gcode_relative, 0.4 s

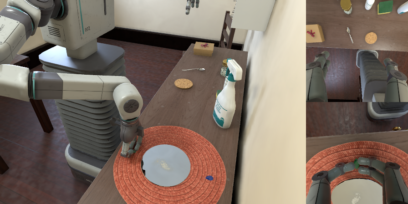R 473 -392 6, 0 0 -100, 2 100 0, 5, tips 0 -13 130, 12 9 131, -12 10 131. L 490 249 368, 0 0 -100, 0 -100 0, 126, tips 0 75 145, 12 -74 147, -12 -74 147. Camera 730 -813 600, -31 74 -60, 92 39 0

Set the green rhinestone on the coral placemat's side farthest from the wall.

T1 G91 G1 X-0.3 Y-0.5 Z-2.0 A0.0 B0.0 C0.0 S0.0
T2 G91 G1 X-0.5 Y0.1 Z0.2
